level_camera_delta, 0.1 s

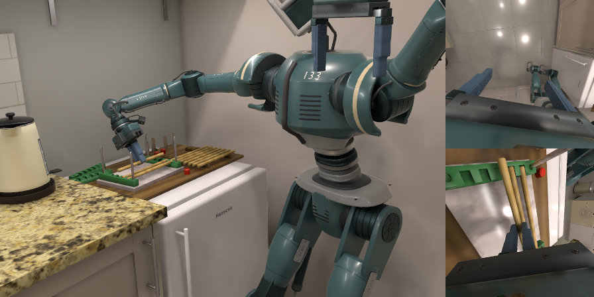R -302 465 1557, 46 83 -32, 68 -56 -46, 11. L 192 81 741, 0 100 0, -56 0 83, 110. Base. Camera 535, -1 27 96, 100 4 0

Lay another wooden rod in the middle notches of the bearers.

R498504497500500500496 L500500500
